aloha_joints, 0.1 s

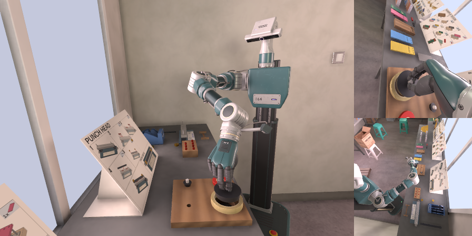R joints 95 17 -112 70 -115 53 -111, 706 -9 86, -1 -1 -100, 100 -2 -1, 3, tips 15 36 125, 25 55 126, 6 54 125, -10 42 57, -22 42 52. Torso joints 680. Base. Camera 1194 139 432, -81 -53 -25, -54 84 -6
[1.651, 0.288, -1.962, 1.226, -2.002, 0.933, -1.929, 0.03, 0.015, 0.036, 0.125, 0.025, 0.055, 0.126, 0.006, 0.054, 0.125, -0.010, 0.042, 0.057, -0.022, 0.042, 0.052, 0.680, 0.000, 0.000, 0.000]

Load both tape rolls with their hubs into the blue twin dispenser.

[1.640, 0.288, -1.965, 1.221, -2.010, 0.924, -1.925, 0.00, 0.016, 0.044, 0.122, 0.023, 0.049, 0.124, 0.006, 0.051, 0.123, -0.010, 0.043, 0.057, -0.022, 0.042, 0.051, 0.680, 0.000, 0.000, 0.000]
